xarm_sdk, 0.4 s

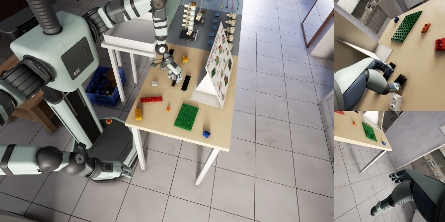R 453 -291 152, 0 0 -100, 82 57 0, 81, tips 13 -10 103, 18 89 104, 3 90 105, -11 90 102. L 418 352 47, 0 1 -100, -99 11 0, 29, tips 13 -18 105, 20 -60 105, 5 -60 105, -8 -34 55. Base. Camera 708 -436 908, -22 53 -82, 91 42 3
right.set_servo_cartesian([452.9, -291.1, 151.5, -179.9, 0.3, 124.9])
right.set_gripper_position(850)
right.move_thumb(12.5, -10.3, 103.3)
right.move_index(17.8, 89.0, 104.3)
right.move_middle(3.3, 89.6, 105.3)
right.move_ring(-10.5, 89.9, 102.2)
left.set_servo_cartesian([418.3, 352.0, 47.3, 179.9, 0.6, -96.0])
left.set_gripper_position(309)
left.move_thumb(12.5, -18.4, 104.7)
left.move_index(19.7, -60.2, 105.2)
left.move_middle(5.2, -60.4, 105.2)
left.move_ring(-8.3, -33.7, 55.3)
base.move(0.0, 0.0, 0.0)

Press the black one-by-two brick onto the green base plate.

right.set_servo_cartesian([453.2, -291.0, 151.4, -180.0, 0.3, 124.9])
left.set_servo_cartesian([419.9, 352.3, 21.6, 179.8, 0.4, -96.0])
left.set_gripper_position(227)
left.move_thumb(12.5, -24.4, 104.7)
left.move_index(19.7, -55.2, 105.2)
left.move_middle(5.2, -55.4, 105.2)
left.move_ring(-8.4, -34.1, 55.5)
